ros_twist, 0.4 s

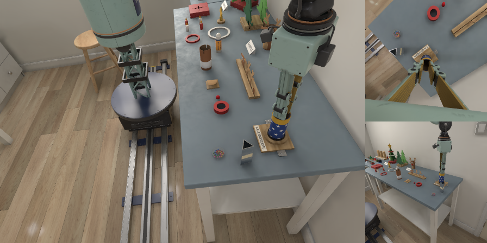R 619 -861 135, 0 0 -100, 70 71 0, 19. Base. Camera 390 -1289 628, -7 65 -75, 99 -4 -14

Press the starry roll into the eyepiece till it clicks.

twist: {linear: {x: 0.001, y: -0.001, z: -0.037}, angular: {x: 0.00, y: 0.00, z: 0.00}}
gripper: {position: 0.019}
cmd_vel: {linear: {x: 0.000, y: 0.000}, angular: {z: 0.000}}
